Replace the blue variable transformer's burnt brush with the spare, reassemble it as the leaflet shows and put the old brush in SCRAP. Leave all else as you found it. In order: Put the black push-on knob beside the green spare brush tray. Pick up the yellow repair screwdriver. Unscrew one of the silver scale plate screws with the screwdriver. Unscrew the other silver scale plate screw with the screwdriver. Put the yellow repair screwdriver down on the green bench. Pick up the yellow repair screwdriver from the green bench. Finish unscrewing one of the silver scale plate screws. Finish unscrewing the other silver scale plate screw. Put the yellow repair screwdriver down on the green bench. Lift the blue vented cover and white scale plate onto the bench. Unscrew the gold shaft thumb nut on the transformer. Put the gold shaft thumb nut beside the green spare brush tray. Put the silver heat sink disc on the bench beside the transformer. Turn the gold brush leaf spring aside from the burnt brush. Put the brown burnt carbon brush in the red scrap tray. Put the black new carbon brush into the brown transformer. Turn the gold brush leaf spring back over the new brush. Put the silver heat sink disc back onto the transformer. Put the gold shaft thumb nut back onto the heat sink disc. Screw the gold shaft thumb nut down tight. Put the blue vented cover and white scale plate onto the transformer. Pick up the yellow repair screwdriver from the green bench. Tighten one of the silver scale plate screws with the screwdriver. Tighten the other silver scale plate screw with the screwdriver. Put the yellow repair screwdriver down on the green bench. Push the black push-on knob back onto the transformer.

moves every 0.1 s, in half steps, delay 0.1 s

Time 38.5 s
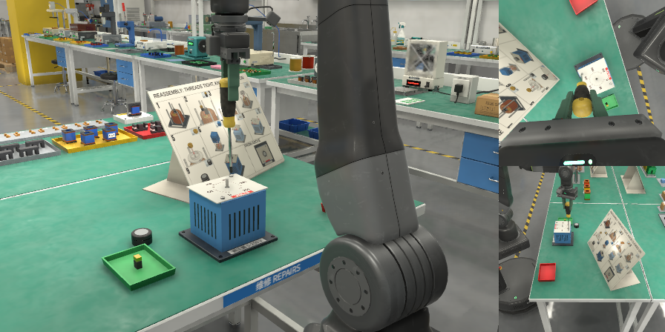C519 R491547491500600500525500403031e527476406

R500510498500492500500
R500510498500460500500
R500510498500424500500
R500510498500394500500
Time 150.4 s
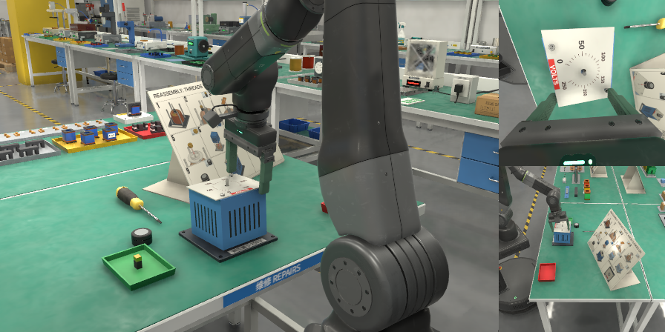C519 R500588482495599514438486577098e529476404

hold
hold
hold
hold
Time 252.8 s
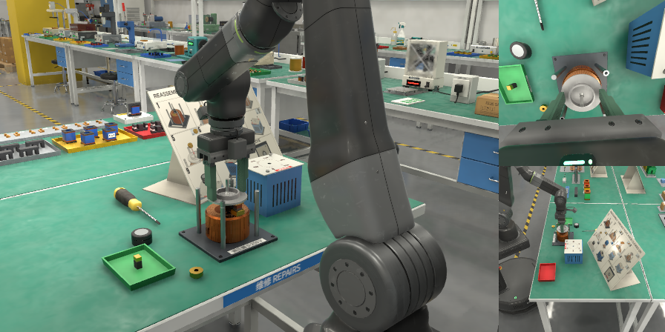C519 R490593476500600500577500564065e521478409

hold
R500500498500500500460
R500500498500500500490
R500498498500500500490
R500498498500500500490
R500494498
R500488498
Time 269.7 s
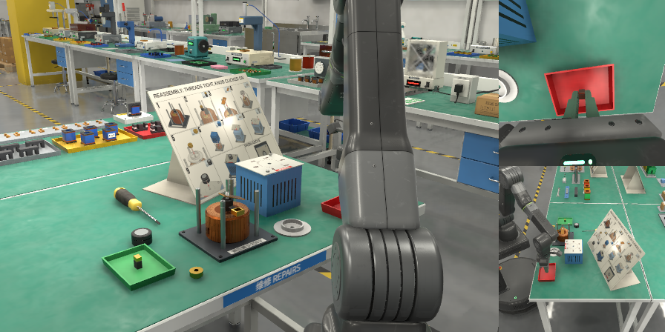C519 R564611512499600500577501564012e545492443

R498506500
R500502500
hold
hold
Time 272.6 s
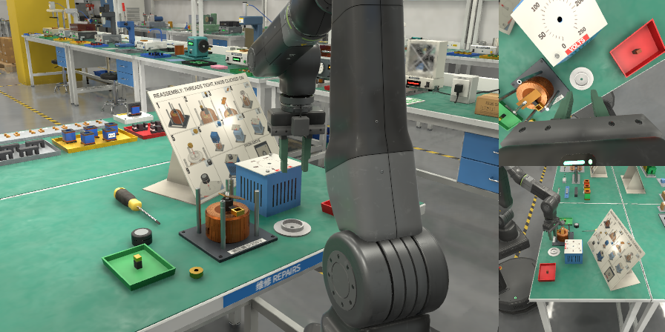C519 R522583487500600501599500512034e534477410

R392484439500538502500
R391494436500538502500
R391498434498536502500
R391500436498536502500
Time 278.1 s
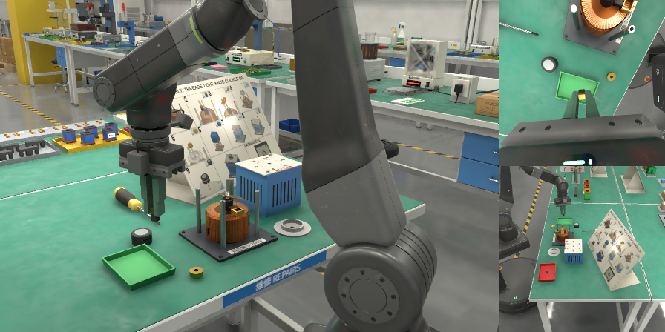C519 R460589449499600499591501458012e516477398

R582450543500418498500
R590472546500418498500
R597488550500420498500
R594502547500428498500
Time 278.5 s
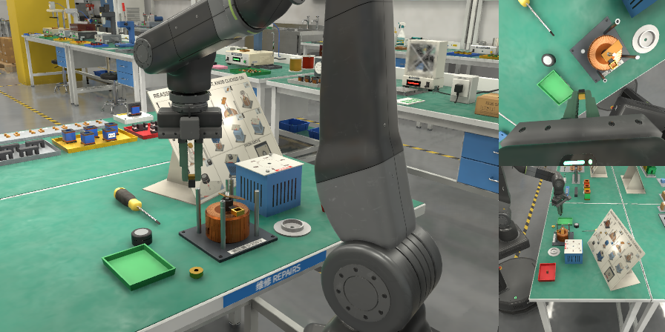C519 R477577458499600500599501517012e527474395

R581514541500440498500
R558526531502456498500
R536536518502472498500
R517542509500486498500
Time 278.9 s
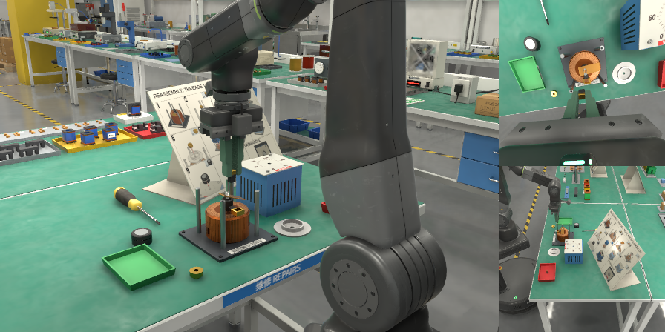C519 R494580467500600500581501558012e531474397

R506540503
R500532498
R500520498
R500510498
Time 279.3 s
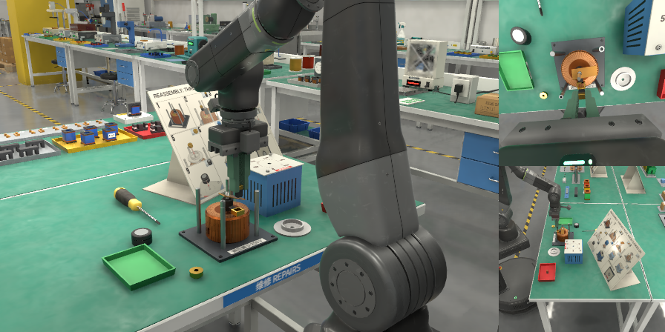C519 R496588469501600500577500563012e528475401

R500504498
hold
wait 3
R498500498
hold
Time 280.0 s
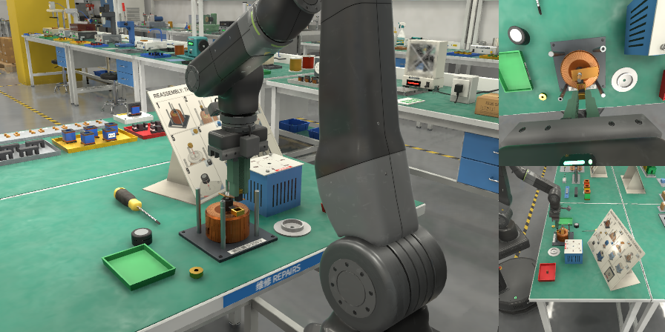C519 R496590469500600500578500563012e527475402

hold
hold
R500504498496500501500
R500508498490498502500
R500512500485498504500
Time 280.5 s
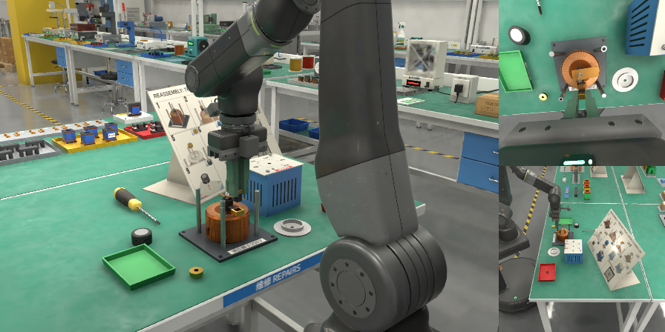C519 R495590468500600499578501563012e527476402

R500514500485500504500
R500514498488500502500
R500512500490500500500
R500508500
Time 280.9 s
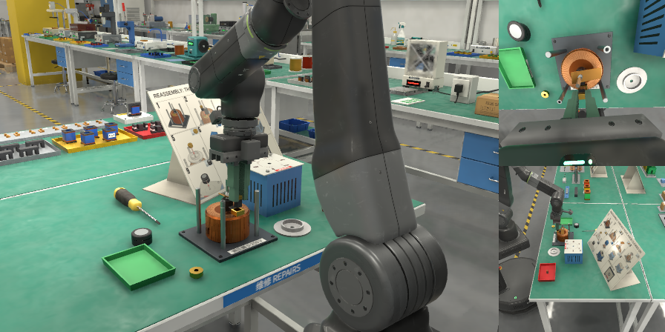C519 R495593469498599488577509563012e524477408

R500506498
R502502500
R502502502
R502502502502500498500
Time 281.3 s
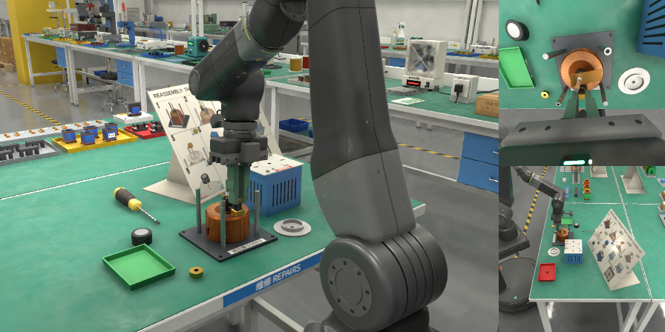C519 R495594469498599486577511563012e523478410

R500500502506500499500
R500502500512500498500
R500504498516500499500
R501506496516500499500
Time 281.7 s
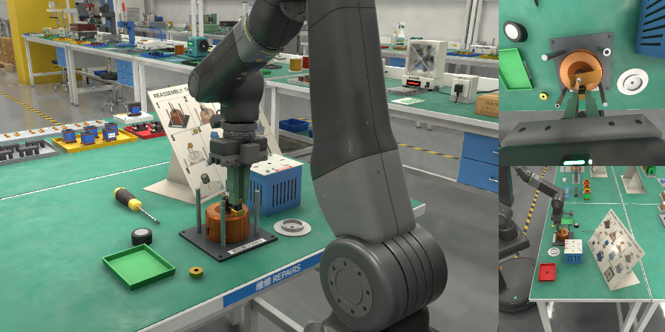C519 R495595469499599490577507563012e523478409

R501508496514500498500
R501508496510500500500
R500506498
hold
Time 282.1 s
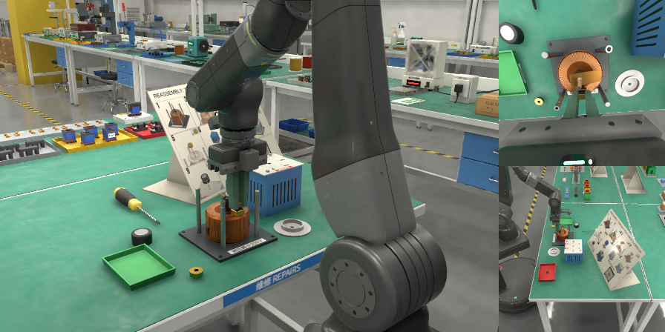C519 R495597469500600500577500563012e524477406

R500502498
hold
hold
R500500498500500500522
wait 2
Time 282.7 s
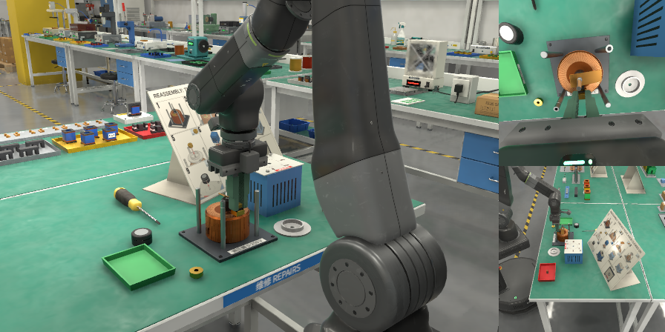C519 R495597469499600500577500563012e524477406

hold
hold
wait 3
R500496498
R500492500
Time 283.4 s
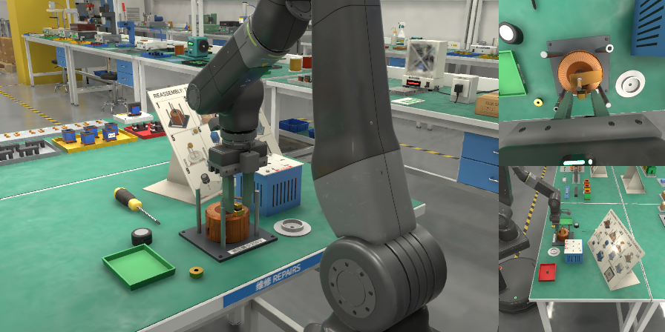C519 R495597469499600500577500563034e524477406

R500486500
R500480498
R502476498500494500500
R504480503500482500500
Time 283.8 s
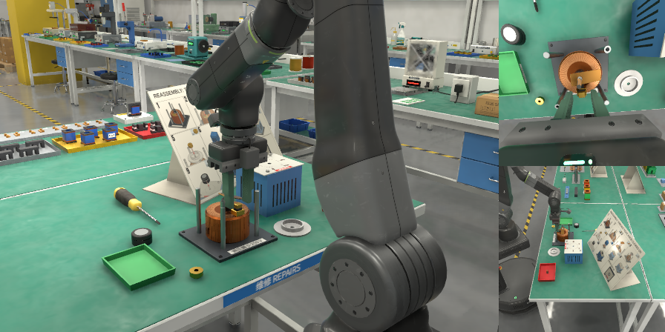C519 R495595469499600500577500563034e525476404

R505486509502462500500
R503492517503438505500
R503496523507418509500
R500498524508406515500
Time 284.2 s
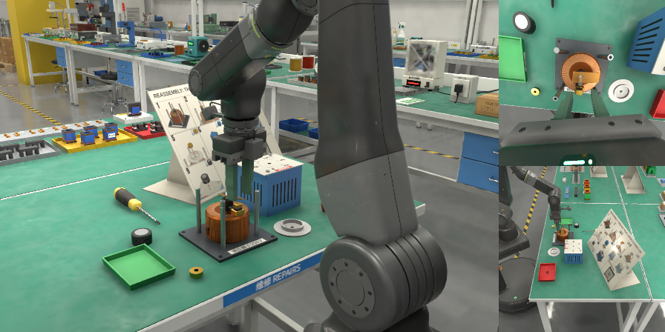C519 R496592471498600501557500582034e527476404

R497500522505400521500
R493502521502400527500
R491502517498404526500
R490504513494410523500
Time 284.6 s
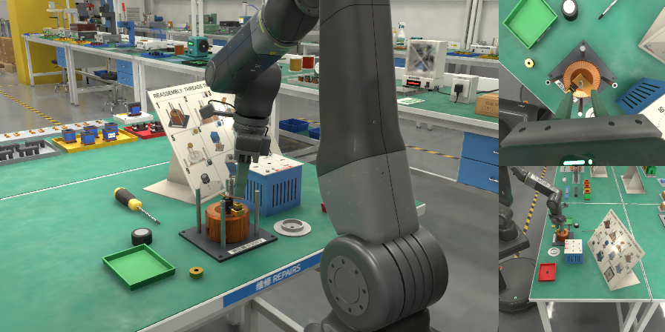C519 R495592476482598497488501599034e528477408

R491508509493426519500
R493512503494454513500
R494512497494478509500
R497510495497492504500
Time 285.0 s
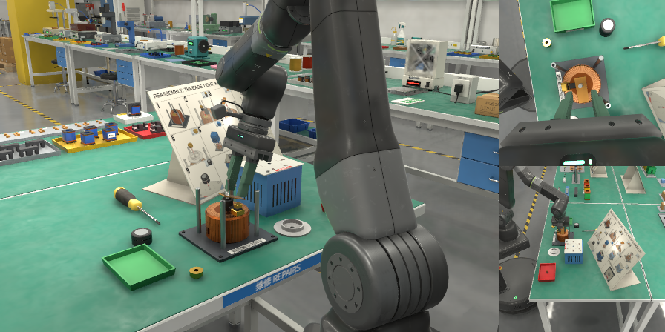C519 R493594478474595481440500580034e526480418

R499508496
hold
R500502498500500500500
hold
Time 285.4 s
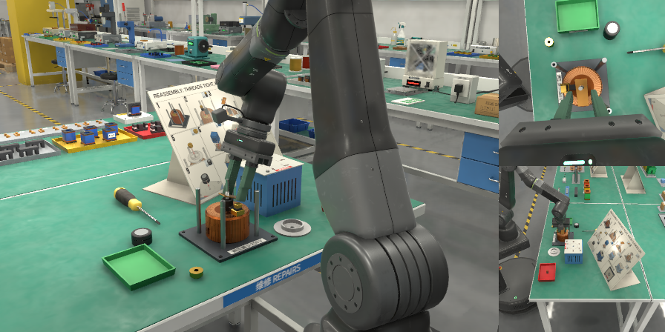C519 R493595478473594478437500577034e525481420

hold
hold
R500498498500500500484
hold
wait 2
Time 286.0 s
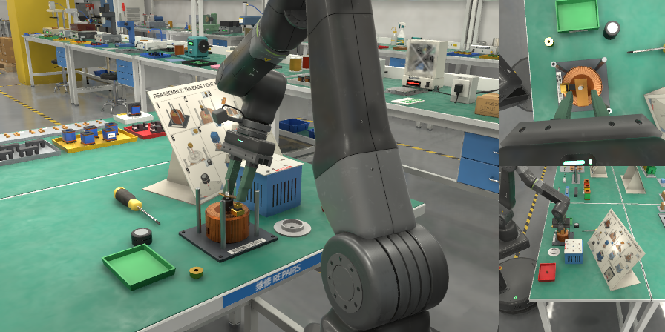C519 R493596478473594478437500577034e525481420

hold
hold
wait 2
R498498498505500495500
R498498498512500486500
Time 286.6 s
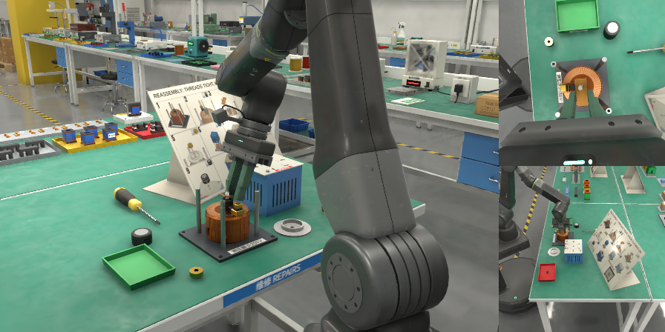C519 R493596478474594478437500577021e525481420

R499496496518504476500
R501494496520508473500
R501492494520518473500
R501494494516532476500
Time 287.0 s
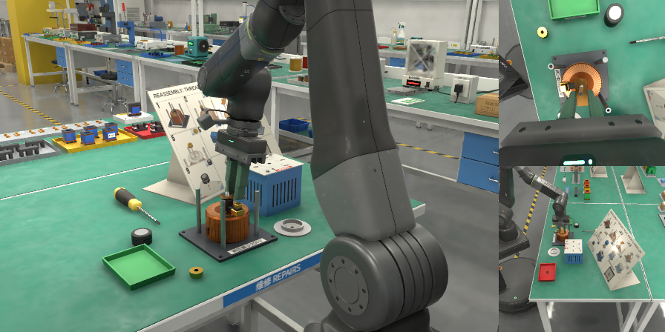C519 R493595478490599493440500580021e523479414

R501496492511550483500
R500498488503568492500
R500498486500578498500
R499498484498582502500
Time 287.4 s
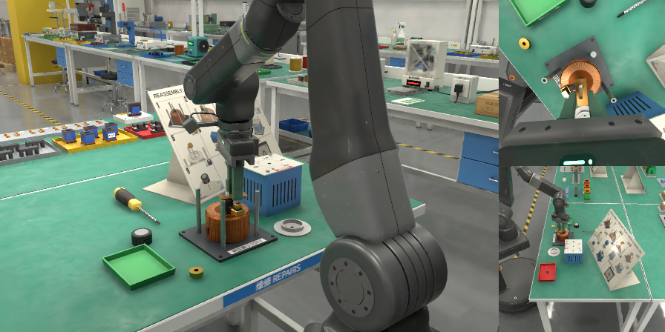C519 R494595477500600501477499597021e522478410

R496498485500584502500
R494498487500584502500
R494498487500584502500
R492498489500584502500
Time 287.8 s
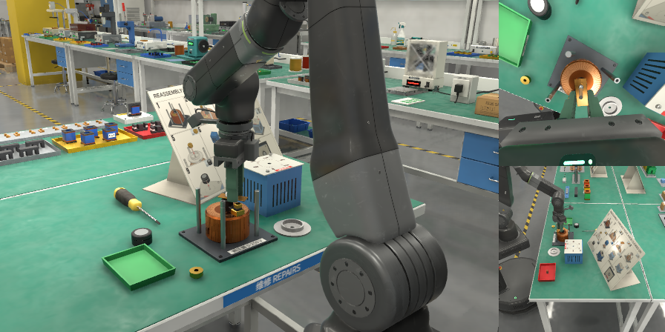C519 R494594474500600500538500593021e523478408

R491500491500572500500
R493502493500550500500
R494504497500530502500
R496504499
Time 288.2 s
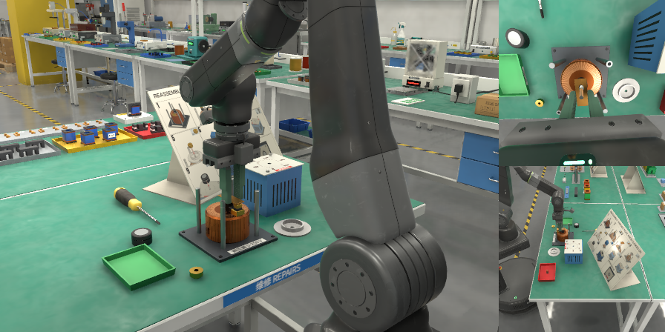C519 R492595472500600500575500566021e523477407

R498504500
R498502500502500500500
hold
hold
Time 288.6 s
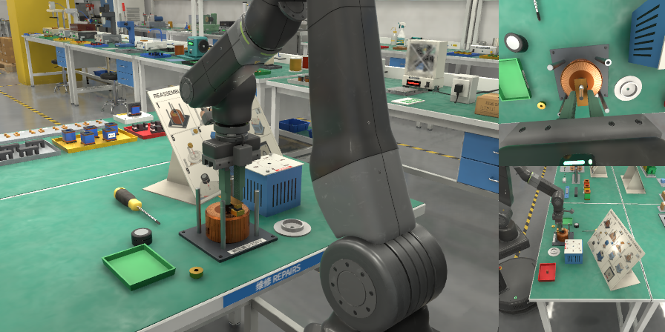C519 R492595472500600500577500563021e523478408

R498500500500500500540
R498500500500500500540
R498500500500500502540
R498500500500500502540
R500500498500500500532
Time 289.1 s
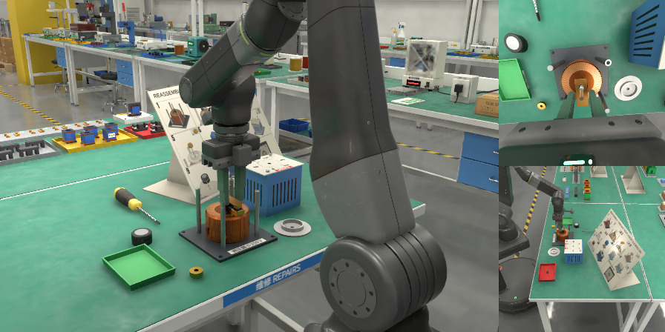C519 R492595472500600500578500563038e522478408

hold
hold
hold
hold
